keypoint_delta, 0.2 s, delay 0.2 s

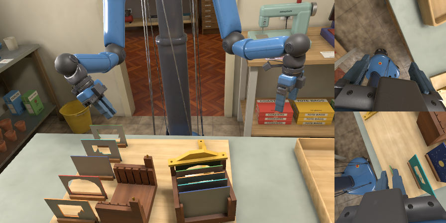R -263 502 750, 50 85 -16, -36 3 -93, 14. L 393 554 799, 0 100 0, -73 -1 -69, 94. Base. Camera 675, -6 57 82, 99 11 0

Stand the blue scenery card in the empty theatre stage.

R494503496501500502501500502 L494499497502501500502500500 B555413561
